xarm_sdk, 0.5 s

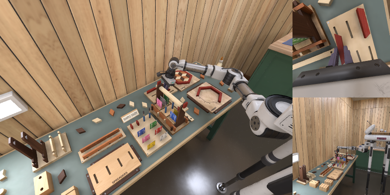R 833 34 77, 5 25 -97, 99 -17 0, 17. Base. Camera 258 570 809, 58 -37 -72, -57 -82 -4
arm.set_servo_cartesian([832.9, 33.8, 77.3, 179.9, -14.8, 80.2])
arm.set_gripper_position(131)
base.move(0.0, 0.0, 0.0)

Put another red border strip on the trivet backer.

arm.set_servo_cartesian([760.3, -74.7, 100.4, 180.2, -14.9, 44.1])
arm.set_gripper_position(76)
base.move(-0.1, 0.1, 0.0)
